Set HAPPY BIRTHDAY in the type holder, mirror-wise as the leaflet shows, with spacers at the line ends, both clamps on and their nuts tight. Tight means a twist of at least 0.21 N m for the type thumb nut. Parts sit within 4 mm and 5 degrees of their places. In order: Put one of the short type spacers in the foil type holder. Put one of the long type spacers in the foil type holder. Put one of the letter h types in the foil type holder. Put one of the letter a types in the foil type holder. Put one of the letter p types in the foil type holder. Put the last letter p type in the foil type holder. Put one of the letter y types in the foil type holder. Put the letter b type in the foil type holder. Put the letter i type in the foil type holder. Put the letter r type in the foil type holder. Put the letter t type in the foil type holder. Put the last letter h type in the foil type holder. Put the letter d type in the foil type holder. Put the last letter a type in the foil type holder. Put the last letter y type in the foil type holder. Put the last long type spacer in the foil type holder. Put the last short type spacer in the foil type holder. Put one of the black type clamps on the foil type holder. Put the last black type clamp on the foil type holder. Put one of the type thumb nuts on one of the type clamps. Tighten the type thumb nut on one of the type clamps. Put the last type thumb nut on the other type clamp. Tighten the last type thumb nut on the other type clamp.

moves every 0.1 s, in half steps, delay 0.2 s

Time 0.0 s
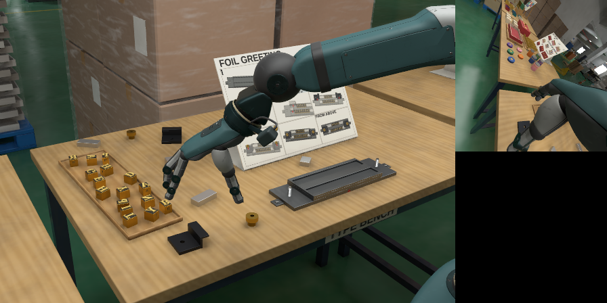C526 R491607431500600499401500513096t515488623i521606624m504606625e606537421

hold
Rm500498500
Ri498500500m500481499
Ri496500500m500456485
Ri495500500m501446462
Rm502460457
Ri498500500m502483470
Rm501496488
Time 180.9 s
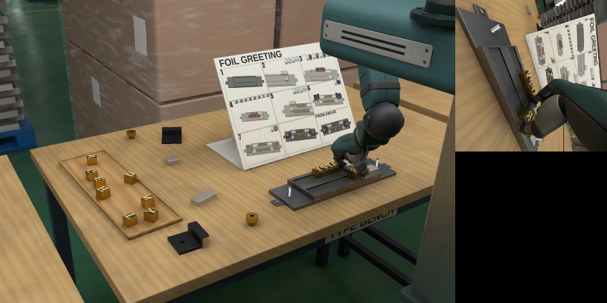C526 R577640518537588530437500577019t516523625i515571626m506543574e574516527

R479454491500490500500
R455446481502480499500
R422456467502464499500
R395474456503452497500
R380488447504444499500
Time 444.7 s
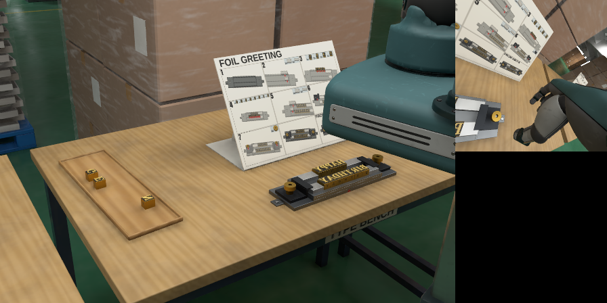C526 R603609538519598501500499600040t515509624i515584625m507544574e596469503

R500494500500500500500
hold
hold
hold
hold
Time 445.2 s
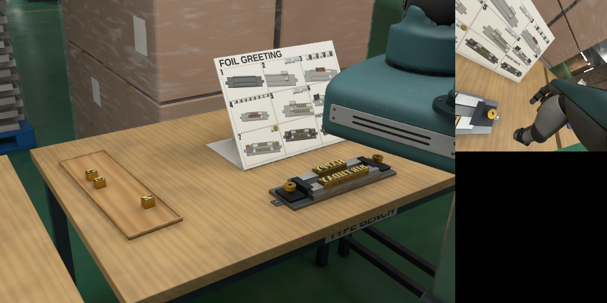C526 R604607537521598501498500600040t515509625i515584625m507544574e595467501

hold
hold
hold
hold
hold
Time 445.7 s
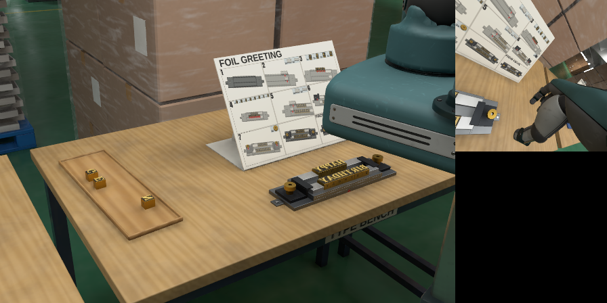C526 R604607537521598501498500600040t515509625i515584625m507544574e595467501

done
